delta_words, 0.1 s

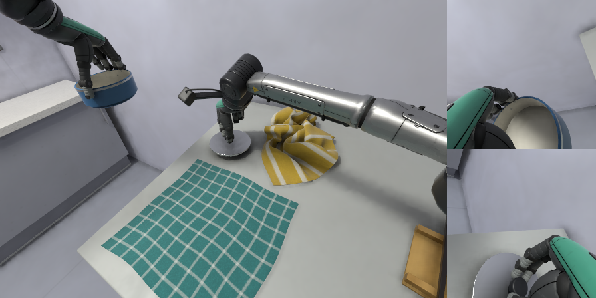R -17 325 447, 0 100 0, -21 0 98, 18, tips 15 28 124, 24 59 125, 6 63 125, -10 41 57, -22 40 52. L -277 148 441, -1 100 0, -13 0 -99, 96, tips 16 19 120, 21 -110 122, 4 -109 124, -13 -106 122, -28 -102 103. Base. Head 20 26. Camera 369, -6 64 76, 100 9 0

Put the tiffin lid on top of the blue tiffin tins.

R right 1 up 15 near 2 tipaway 0 close 15t501513496i498494498m500493498r500501499l500500500 L up 1t496485503i498520505m501510502r502509502 B500500500 E500501
